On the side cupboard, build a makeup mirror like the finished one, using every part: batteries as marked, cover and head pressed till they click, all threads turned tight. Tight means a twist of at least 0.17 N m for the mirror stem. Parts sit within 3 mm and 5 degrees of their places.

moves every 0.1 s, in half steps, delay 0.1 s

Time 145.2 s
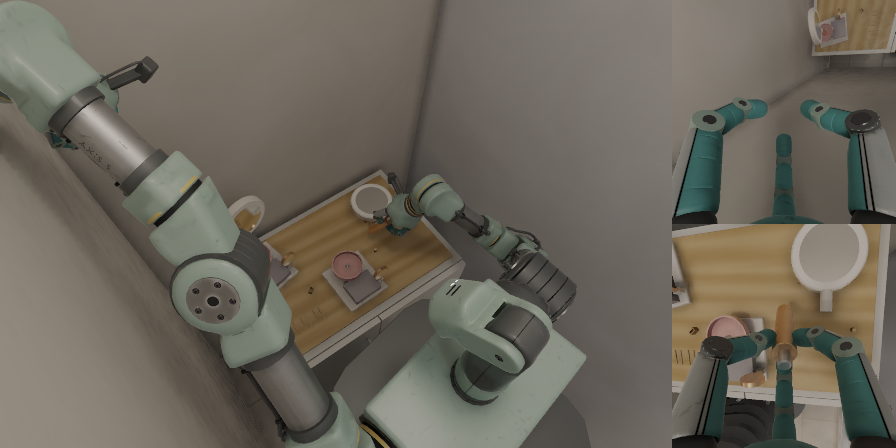C559 R526777413465589527594534510018t500483646i515509646m486509646e605760375 L418626359487589543583534456039t500528647i524486646m476486647e465619299

R396478426496442459500e375440604
R404482432485444450500
R415486440476448445500e361390612
R432492452475456449500e374398586
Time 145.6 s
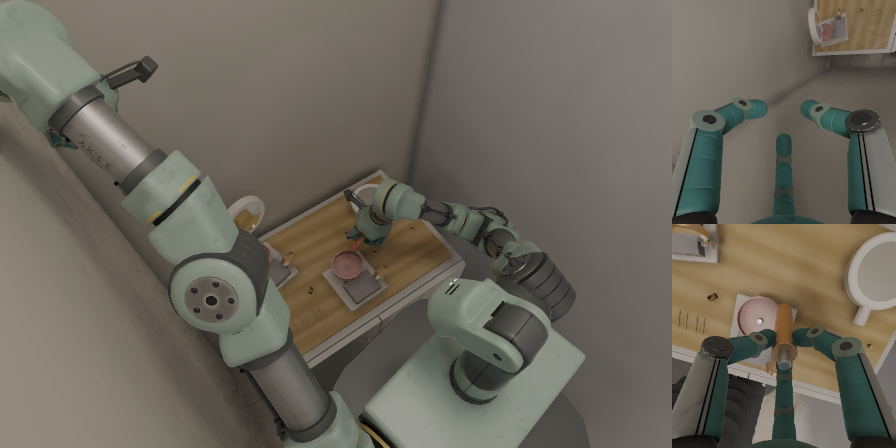C559 R510775401478596515591514540018t500483646i515509646m486509646e587753389 L417626359487589543583534456039t500528647i524486646m476486647e465619299

R451500464478468460500e398428550
R468506476483480474500
R483504486489488486500
hold
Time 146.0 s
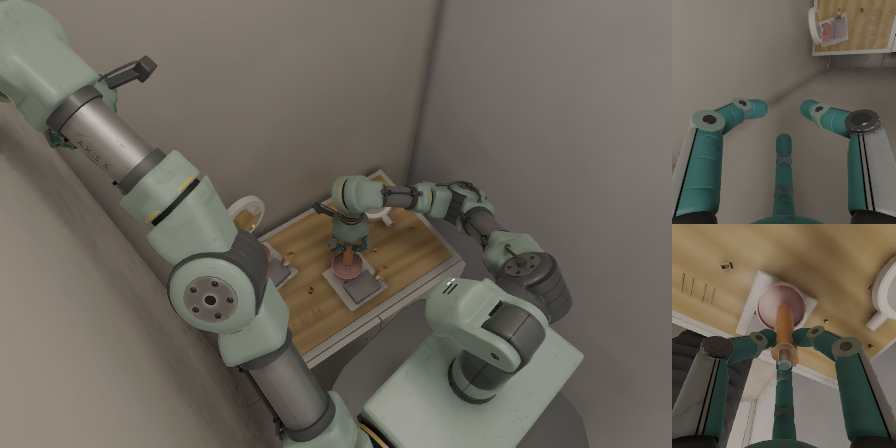C559 R502776395499600502584500554018t500483646i515509646m486509646e570740400 L417626359487589543583534456039t500528647i524486646m476486647e466619299

hold
hold
hold
R501502496501502501500
R501508496
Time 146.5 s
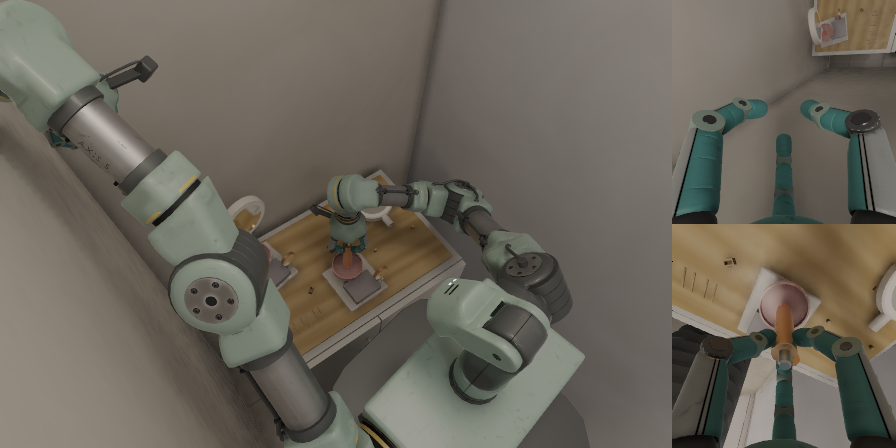C559 R501776395500600500583500556018t500483646i515509646m486509646e568739400 L417625359487589543583534456039t500528647i524486646m476486647e465619299

R501510496
R501512496501502501500i470484477m530482476
R501512496
R500514497501508501500
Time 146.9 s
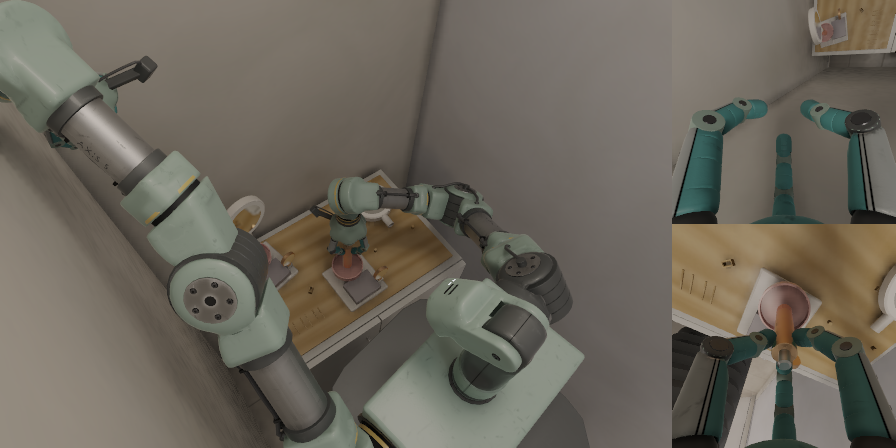C559 R501778395500600500583500555018t500483646i515509646m486509646e568741399 L417626359487589543583534456039t500528647i524486646m476486647e465619299

R500510497500546500500
R500504497500592500500e499488507
R500502497501630499500
R499502496501646499500
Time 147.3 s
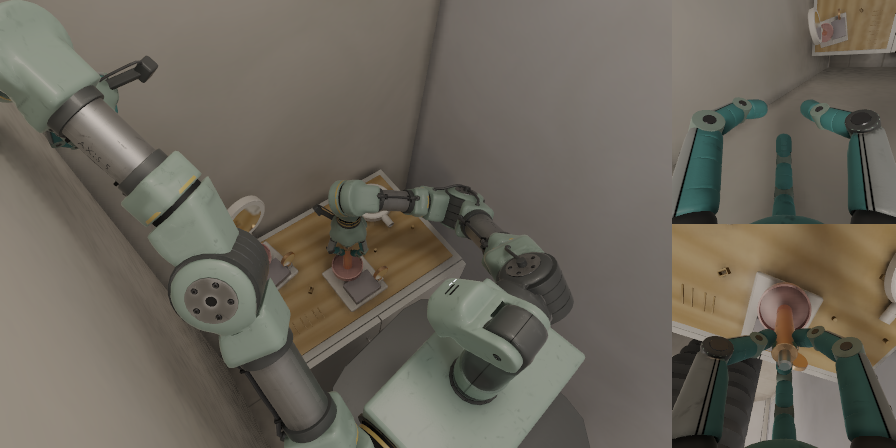C559 R501780395499600500593501537018t500483645i515509645m486509646e569741399 L418625359487589543583534456039t500528647i524486646m476486647e465619299

R499502499501652499500e498472518
R499502499500654500500
R499502499500656500500
R499502499500656500500e497474514
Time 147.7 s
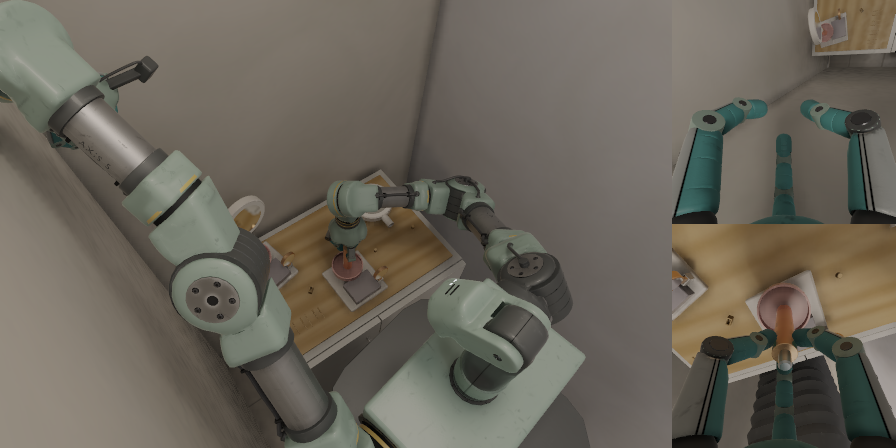C559 R501780395500600501591500458018t500483645i515509645m486509646e569736402 L417626359487589543583534456039t500528647i524486646m476486647e466619299

R499502499500656500500
R499502499500656500500
R499502499500656500500e497478511
R501502499500656497500
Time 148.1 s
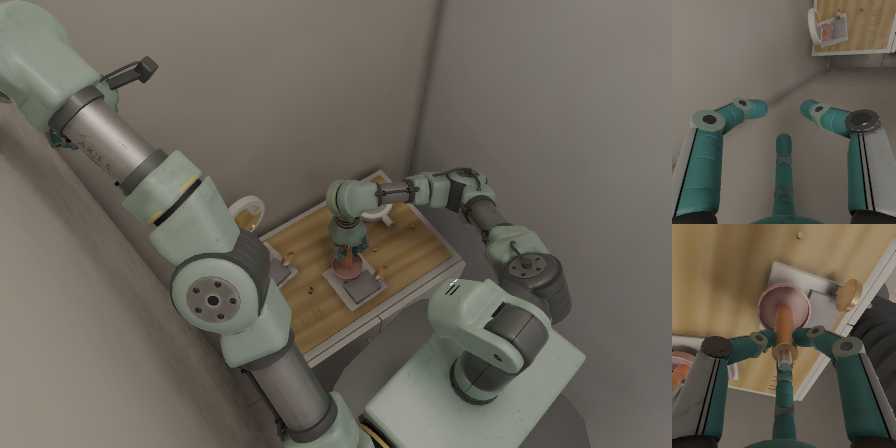C559 R501780395500600500528500404018t500483645i516509646m486509646e569731405 L418626359487589543583534456039t500528647i524486646m476486647e466619299

R501502499500654497500
R501502499499654499500e499480510
R501502499500656500500
R501502499500656500500
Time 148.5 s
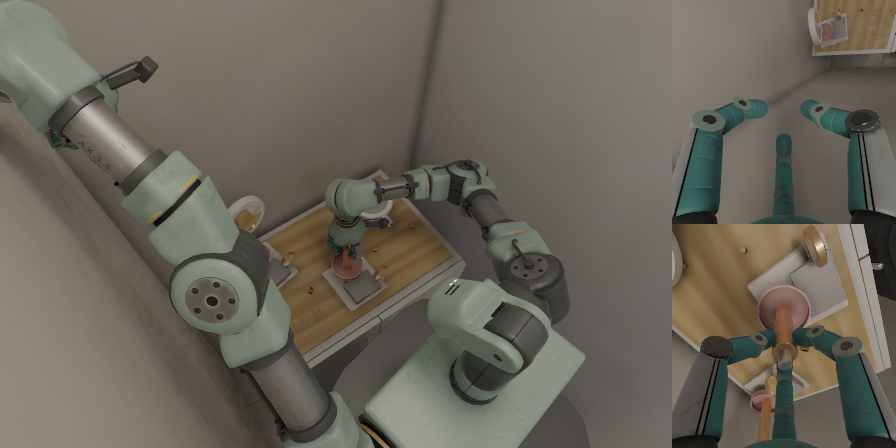C559 R501780395501600500446500416018t500483645i516509646m486509646e569726407 L417626359487589543583534456039t500528647i524486646m476486647e465619299

R501502499500656500500
R501502499500656500500t500523487i469485478m529481477e497484506
R501502499500656500500
R501502499500654500500
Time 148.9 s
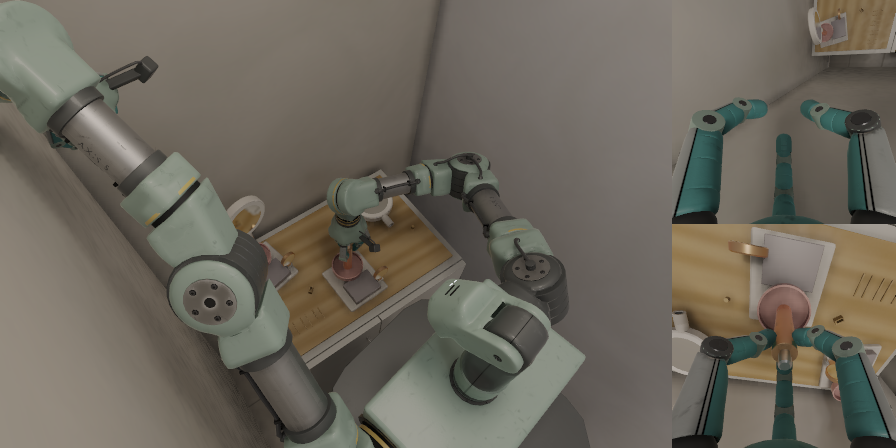C559 R501780395500600499401500486018t500483645i516509645m486508646e570722409 L417626359487589543583534456039t500528647i524486646m476486647e465620299

R501502499499654499500
R500502497499654499500e497484506
R500502497500656500500
R500502497500656500500
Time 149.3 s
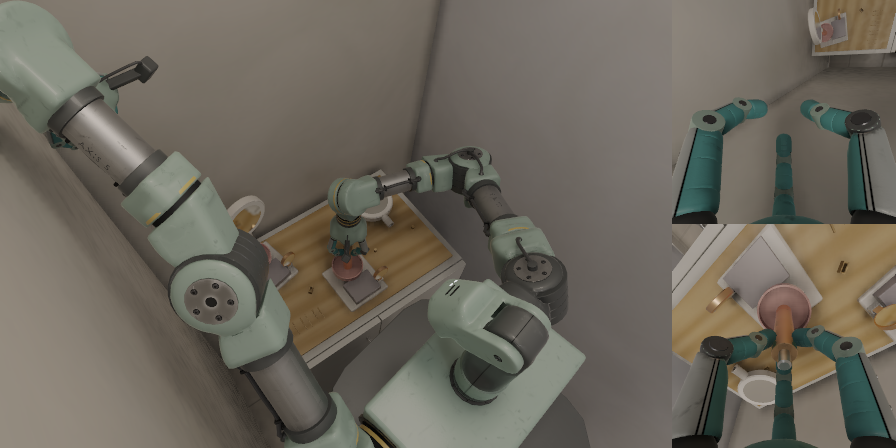C559 R501780395499600499424500565018t500483645i515509645m486508646e570719410 L418626359487589543583534456039t500528647i524486646m476486647e465619299

R501502496500656500500
R500502497500648500500t500518491i476488485m523486484e496486504
R500500497500608500500t500506497i491496496m509495496
R500498497501554499500t500499500i501500500m499500500
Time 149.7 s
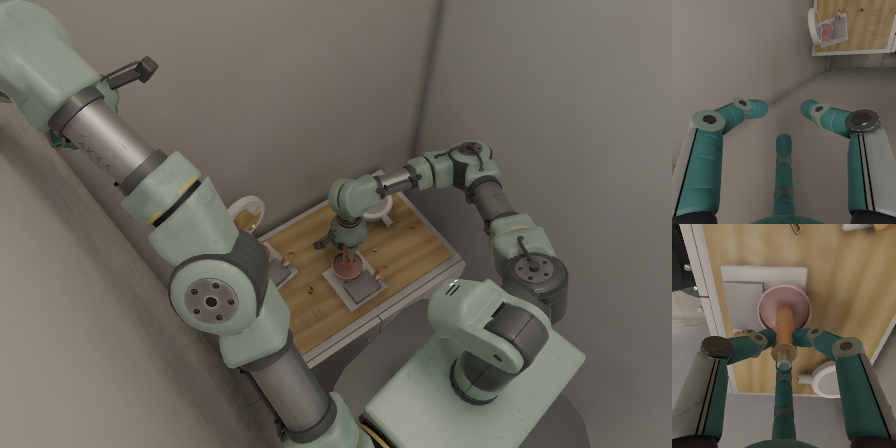C559 R502780395499600500498500600018t500483645i515509645m486508646e570716411 L418626359487589543583534456039t500528647i524486646m476486647e465619299

R501496499500476500500t500498500i502501500m499501500
R500498497500412500500t500497500i503502500m498501500
R501498499500368500500t500497500i503502500m498502500e501522493
R501498499500348500500t500493500i505503500m493504500
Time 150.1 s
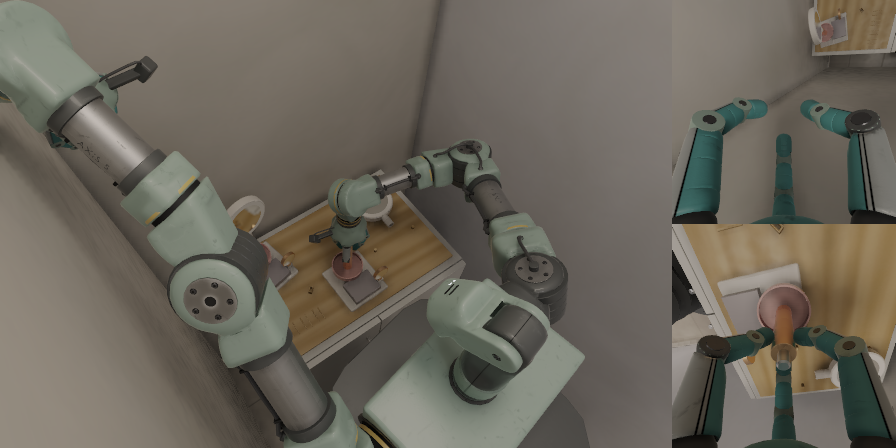C559 R501780395499600500504500600024t500480646i517510646m483509646e570716412 L417626359487589543583534456039t500528647i524486646m476486647e465619299

R500496497500342500500t500495500m494504500
R500496497500338500500t500497501i503502501
R497496497500338500500i502501501e496526490
R499498496500338500500
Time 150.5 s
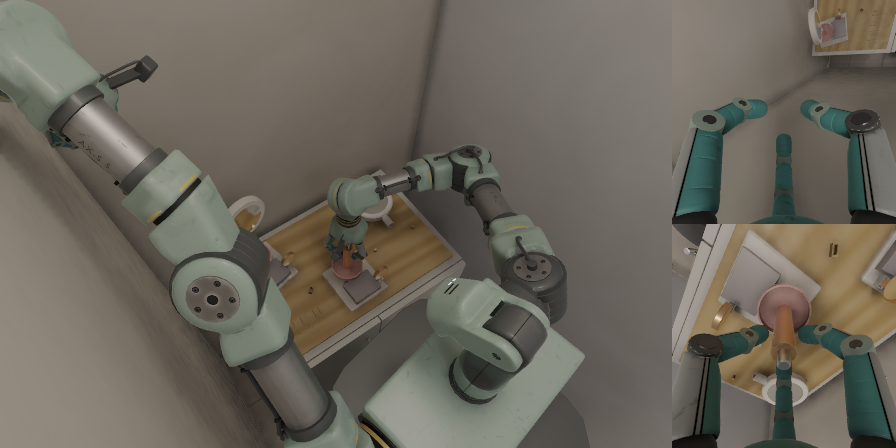C559 R501780395500600499427500568036t500474646i522513646m477513646e570719410 L417625359487589543583534456039t500528647i524486646m476486647e466619299

R500498497500338500500
R500498497500338500500t500499500e494528489
R500496497500340500500
R499498496500340500500
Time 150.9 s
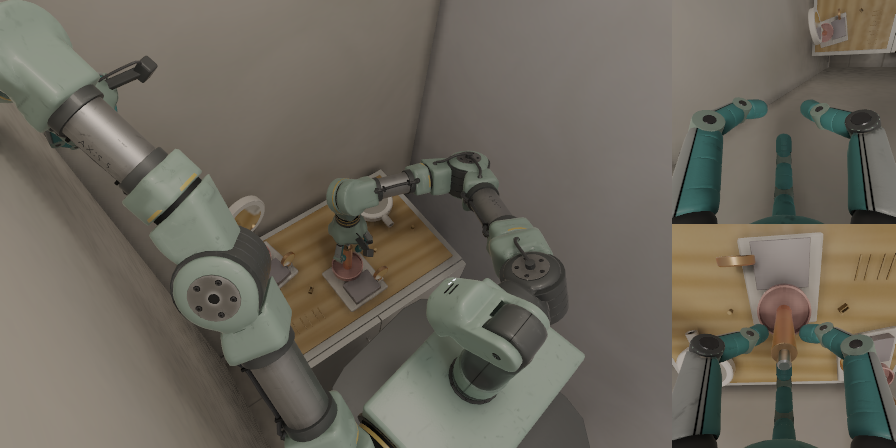C559 R501780395500600499401500485038t500473647i523513647m477514646e570723409 L417626359487589543583534456039t500528647i524486646m476486647e466619299

R499496496500340500500e493530487
R500496497500338500500
R501498496500338500500
R500498497500338500500e496532484
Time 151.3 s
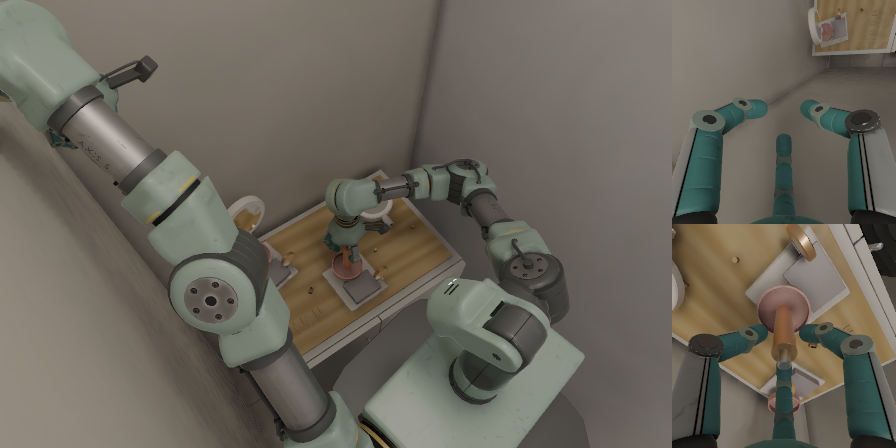C559 R501780395501600500449500414038t500473647i523513647m477514646e569727407 L417626359487589543583534456039t500528647i524486646m476486647e465619299

R501498496499338501500
R501496496499338501500
R501496496500338500500e494534480
R500498497501340501500
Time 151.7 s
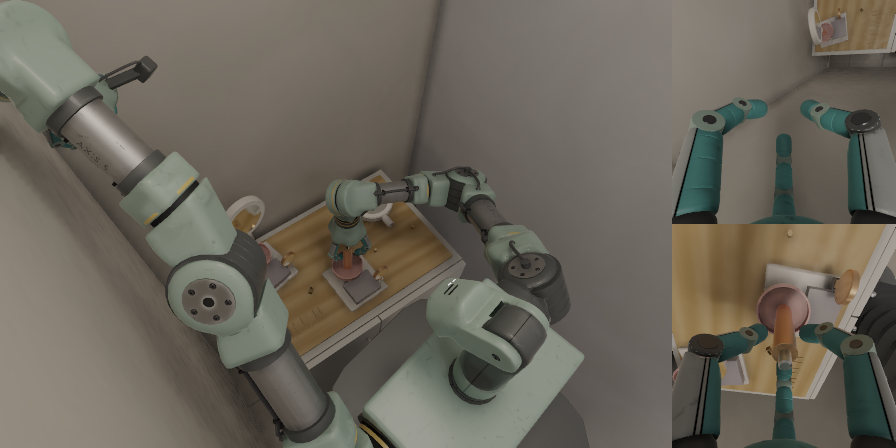C559 R501780395501600500536500407038t500473647i523513647m477514646e569732405 L417626359487589543583534456039t500528647i524486646m476486647e465620298

R500498497501340501500
R500498497500340500500e494540475
R501498496500338500500
R500496497500338500500t500505500i496498500m503498500
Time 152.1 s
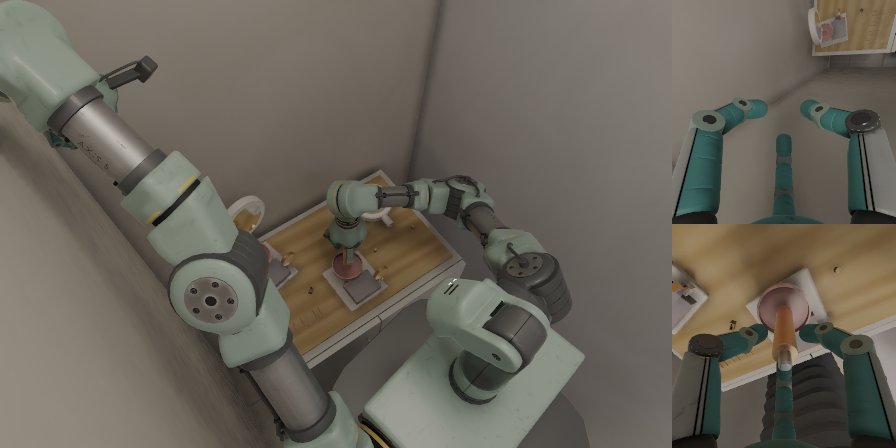C559 R501780395500600501595500470038t500473647i523513647m477514646e569737402 L417626359487589543583534456039t500528647i524486646m476486647e465619299

R500496497499338501500i496497500e490540470
R501496499500346500500t500506500i496497500m504498500
R501498499500388500500t500506500i495497500m504498500
Rt500505500i495498500m504498500
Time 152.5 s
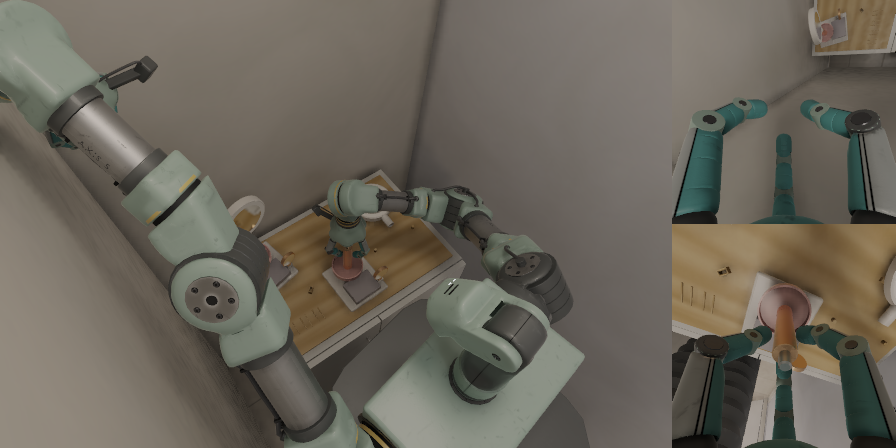C559 R501780395500600500583500555030t500478647i519511647m479512646e568743397 L417626359487589543583534456039t500528647i524486646m476486647e466619299

Rt500506500i495498500m504498500
R500498497500492500500t500501500i498499500m504498501
Rt500505498i494496497m505497498
Rt500515492i481489489m517490490
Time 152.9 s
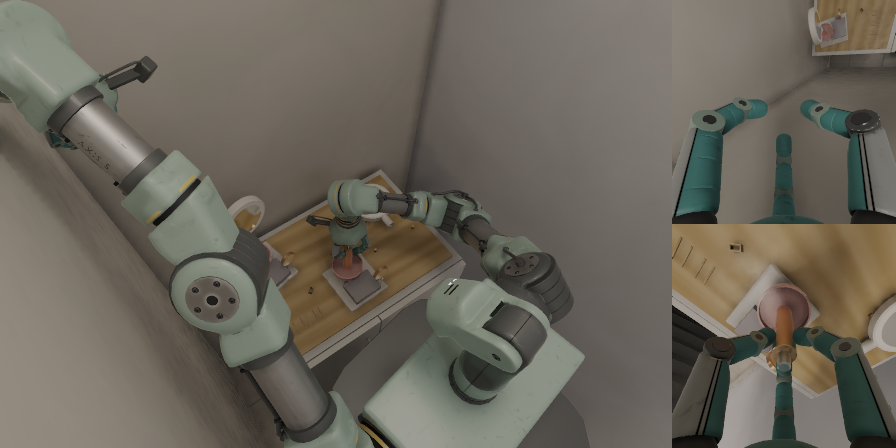C559 R501780395500600500565500576022t500482648i516510647m483510647e568744396 L417626359487589543583534456039t500528647i524486646m476486647e466619299

Rt500524486i472483479m527484480
R500498497500528500500t500519490i477486485m522487486
R500498497500576500500
R501500499500620500500
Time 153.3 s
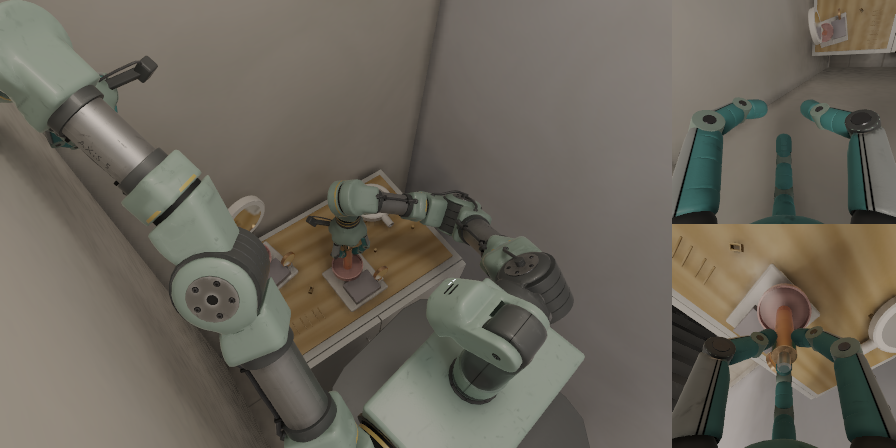C559 R501780395500600500567500574019t500484646i515508646m484509646e568745396 L417626359487589543583534456039t500528647i524486646m476486647e466619299

R501500499500646500500
R501500499501656499500
R501500499501660499500t500519490i476486484m523487485
R501500499501662499500t500522488i473485481m526485482
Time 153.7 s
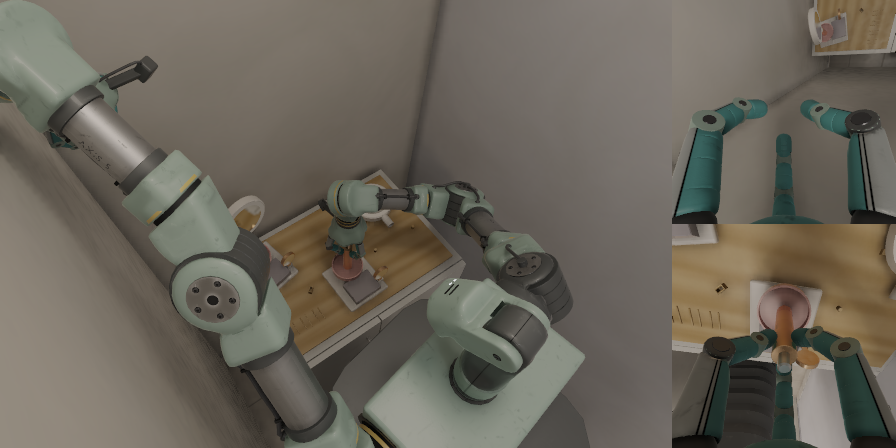C559 R501780395500600501599500512019t500484646i515508646m484509646e569739401 L417626359487589543583534456039t500528647i524486646m476486647e466619299

R501500499500662500500t500524486i470483478m528483479e501470518
R501498499500662500500t500525485i469482476m529483477
R501498499500660500500e499476513
R501498499501662499500m529483478
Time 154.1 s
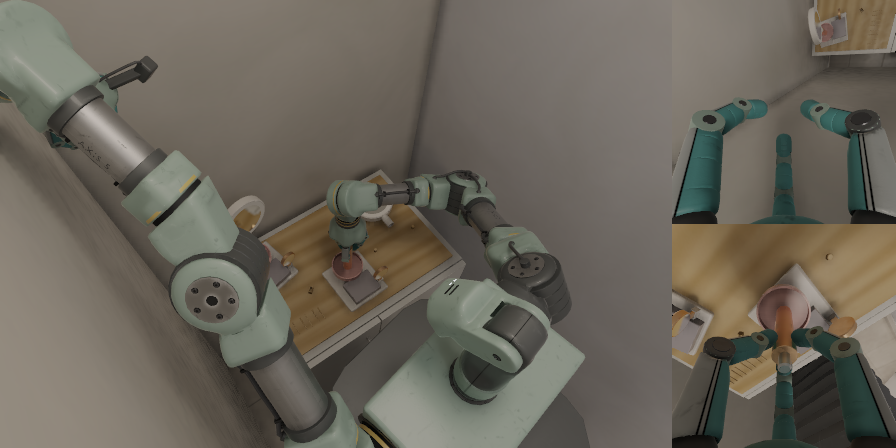C559 R501781395500600501571500430018t500484646i515508646m485509646e570733404 L417626359487589543583534456039t500528647i524486646m476486647e466619299

R503498497501662499500
R503498497501662499500e499476513
R503498497500662500500
R503498497500662500500
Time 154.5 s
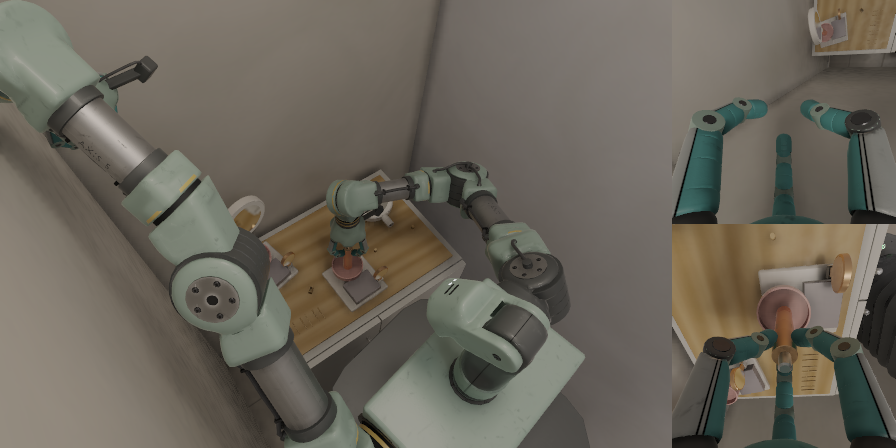C559 R502781395501600500490500401018t500484646i515508646m485510646e570728407 L417625359487589543583534456039t500528647i524486646m476486647e466619299

R503498497500662500500e500480508
R501498499500660500500
R501498499500660500500
R501498499500662500500
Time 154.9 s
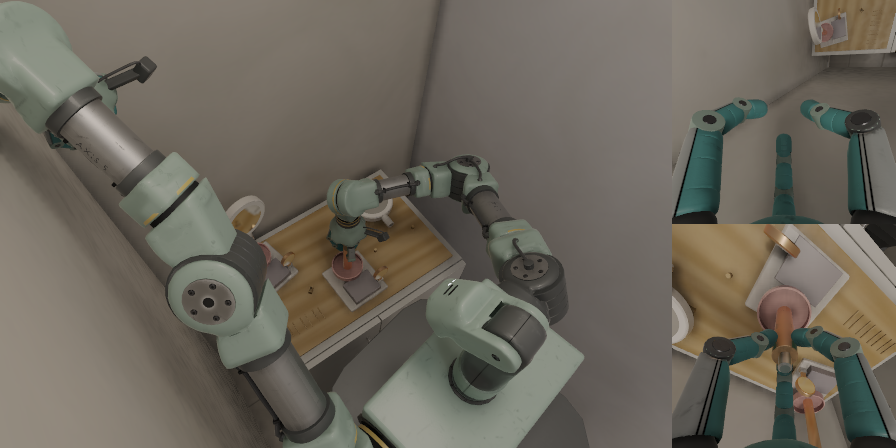C559 R502781395501600499416500446018t500484646i515508646m485510646e570724409 L417626359487589543583533456039t500528647i524486646m476486647e465619299

R500498497500662500500e496480507
R500498497501662499500
R500498497501662499500
R501498499500662500500e496486504
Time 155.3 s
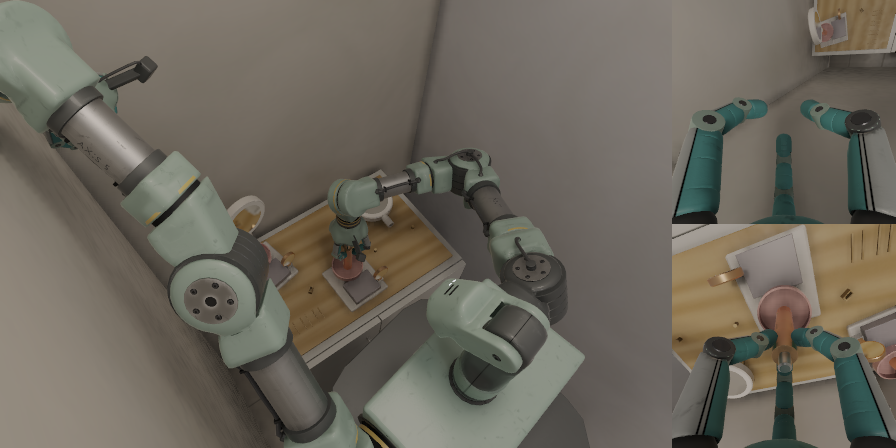C559 R502781394500600499405500532018t500484646i515508646m485510646e570720410 L417626359487589543583534456039t500528647i524486646m476486647e465619299

R501498499500662500500
R501498499500662500500
R500498500500662500500
R500498500501634499500t500513494i482491490m516490491
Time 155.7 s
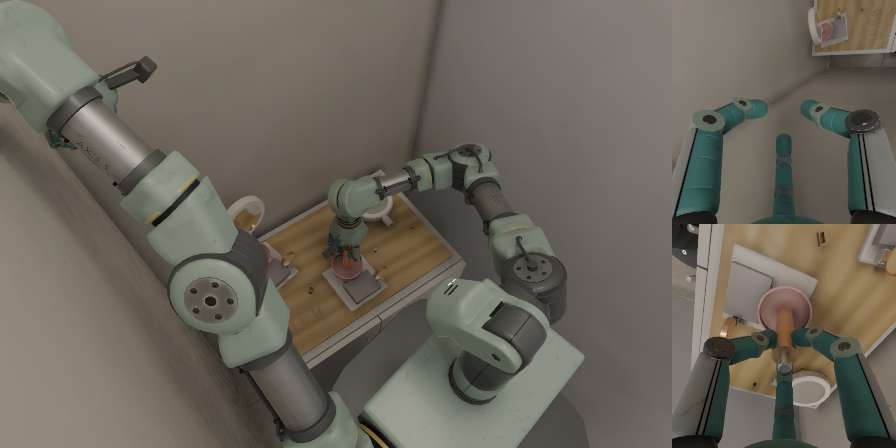C559 R501781394499600499466500594018t500484646i515508646m485510646e570717411 L417626359487589543583534456039t500528647i524486646m476486647e466619299

R501496499501586499500t500501500i499500500m501500500
R501494499500516500500t500499500i501501500m499501500
R501496499500440500500t500498500i502501500m498502500e499514496
R501496499500386500500t500497499i502502499m497502499
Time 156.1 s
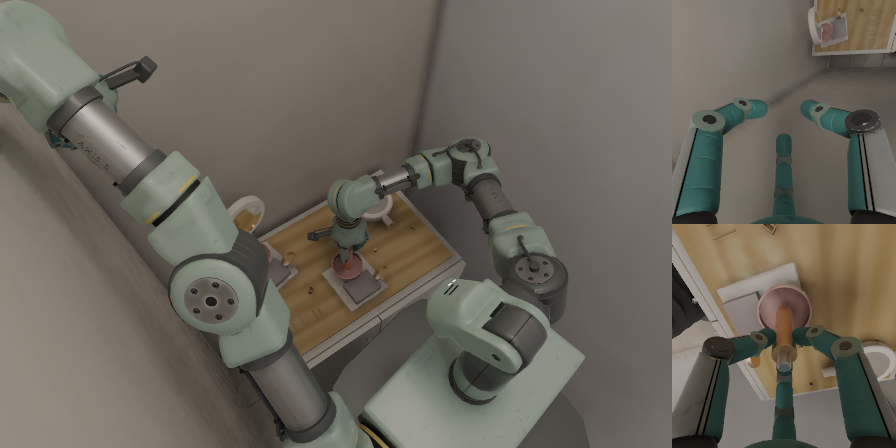C559 R501781394499600500521500598022t500482647i517509647m483510646e569714412 L417626359487589543583534456039t500528647i524486646m476486647e466619299

R503498497500354500500t500493499i506504500m494503500
R503496497500344500500t500492499
R501496496499340501500t500495500e500526492
R500496497499338501500
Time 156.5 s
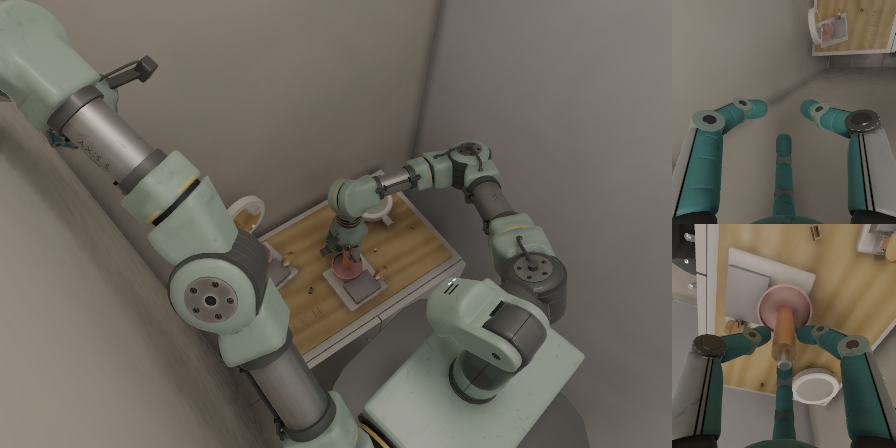C559 R502781395500600499454500589034t500475646i521512647m478513646e570717411 L417626359487589543583534456039t500528647i524486646m476486647e465619299

R500498497500338500500t500500501
R501498499500338500500
R501498499500340500500e494526489
R500498497500340500500
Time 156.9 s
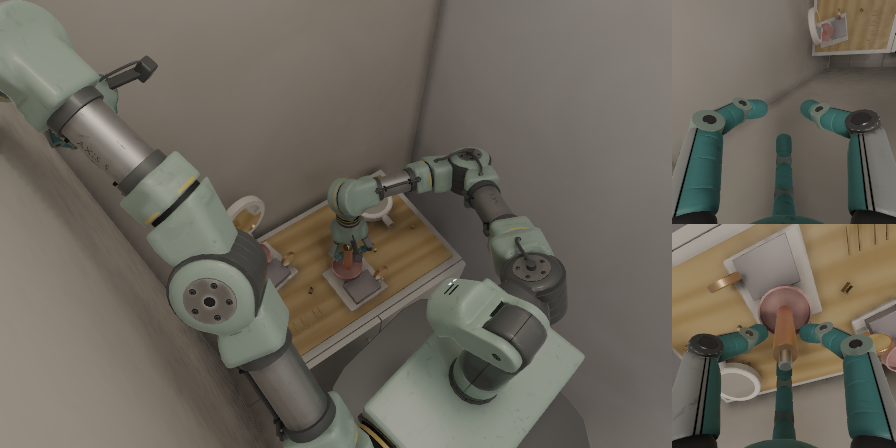C559 R502780395500600499402500519038t500473647i523513647m477514646e570720410 L417626359487589543583534456039t500528647i524486646m476486647e465620298

R500498497500338500500
R500496497501338501500
R499496499499338501500e496530487
R500496497499338501500
